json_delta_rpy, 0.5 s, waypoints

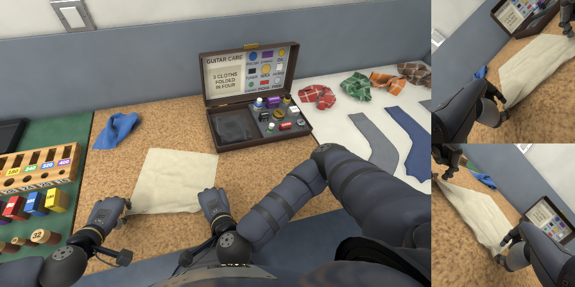R 313 -12 26, 31 0 -95, 92 26 30, 9, tips 15 30 124, 15 64 126, 7 43 73, -10 41 62, -21 39 59. L 319 236 28, 24 0 -97, -95 22 -23, 7, tips 15 -31 124, 16 -62 125, 7 -44 70, -10 -41 64, -22 -39 57. Base. Head -8 55. Camera 122 -10 627, 57 -8 -82, -14 -99 0

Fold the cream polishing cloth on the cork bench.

{"right": {"position": {"x": -4.9, "y": -1.0, "z": 3.7}, "grip": 0.18, "thumb": {"thumb_x": 0.0, "thumb_y": -5.8, "thumb_z": -0.1}, "index": {"index_x": -0.1, "index_y": 5.8, "index_z": -0.1}, "middle": {"middle_x": -0.1, "middle_y": 0.4, "middle_z": 0.3}, "ring": {"ring_x": 0.0, "ring_y": -0.2, "ring_z": 3.1}, "little": {"little_x": 0.6, "little_y": 0.5, "little_z": 0.0}}, "left": {"position": {"x": -4.8, "y": 0.8, "z": 4.0}, "rotation": {"roll": -0.1, "pitch": 0.0, "yaw": -0.1}, "grip": 0.18, "thumb": {"thumb_x": -0.2, "thumb_y": 7.1, "thumb_z": 0.0}, "index": {"index_x": -0.6, "index_y": -7.1, "index_z": 0.1}, "middle": {"middle_x": 0.0, "middle_y": 0.0, "middle_z": 2.8}, "ring": {"ring_x": 0.0, "ring_y": 0.0, "ring_z": 1.9}, "little": {"little_x": 0.7, "little_y": 0.0, "little_z": 1.6}}, "head": {"pan": -0.2, "tilt": 0.0}}
